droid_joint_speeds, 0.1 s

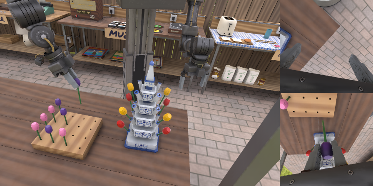R joints 67 75 -94 103 -49 9 37, 419 -425 287, 10 42 -90, -98 20 -2, 25. L joints 10 -3 -20 104 0 -114 20, 439 125 223, 0 0 -100, 0 100 0, 110. Torso joints 934. Camera 1062 -361 691, -76 26 -59, 27 96 7

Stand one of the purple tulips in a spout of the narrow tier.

[0.24, -0.36, 0.17, 0.38, -0.51, -0.11, 0.46, 0.82, 0.00, 0.00, 0.00, 0.01, 0.00, 0.00, 0.00, 0.00, 0.000]
